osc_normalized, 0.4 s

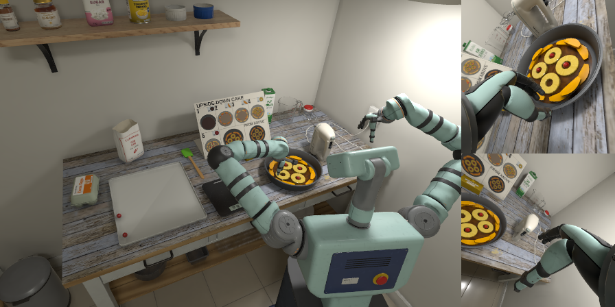R 470 -199 342, 0 0 -100, 100 0 0, 81, tips 13 -10 103, 18 89 104, 3 90 105. L 515 120 108, -10 4 -99, -90 42 11, 26, tips 12 -20 105, 20 -58 106, 5 -58 105. Base. Camera -413 461 964, 78 -9 -62, -9 -100 4

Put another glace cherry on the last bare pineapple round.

[0.001, 0.002, 0.000, 0.000, 0.000, 0.000, -1.00, 0.000, 0.000, 0.000, 0.000, 0.000, 0.000, 0.000, 0.000, 0.000, -0.208, 0.563, 0.000, -0.001, 0.005, 0.277, 0.36, 0.000, 0.000, 0.000, 0.000, 0.000, 0.000, 0.000, 0.000, 0.000, 0.000, 0.000, 0.000]
